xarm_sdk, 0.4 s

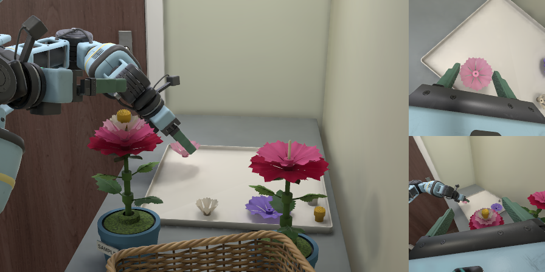R 418 -35 352, 43 88 -21, 90 -42 10, 110. L 485 417 79, 53 32 -79, 52 -85 0, 74. Camera 741 -951 619, -14 93 -35, 99 15 0
right.set_servo_cartesian([417.9, -34.8, 351.6, 154.2, -76.5, 90.4])
right.set_gripper_position(850)
left.set_servo_cartesian([485.3, 416.8, 79.5, 179.7, -38.2, 31.4])
left.set_gripper_position(572)

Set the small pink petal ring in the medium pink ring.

right.set_servo_cartesian([418.1, -35.1, 351.5, 154.3, -76.5, 90.3])
left.set_servo_cartesian([521.1, 353.2, 143.5, 179.8, -38.1, 24.1])
left.set_gripper_position(553)
